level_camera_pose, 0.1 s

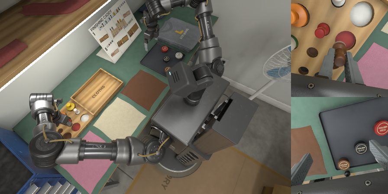R 12 764 795, 0 100 0, 56 0 83, 110. L -496 856 274, 1 100 1, 95 -1 -33, 20. Base. Camera 958, -4 89 45, 100 4 0
R503691449500600500556500583110 L376714319501600501595499467020 B500500500

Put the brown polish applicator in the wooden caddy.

L365716315500600501597500477015
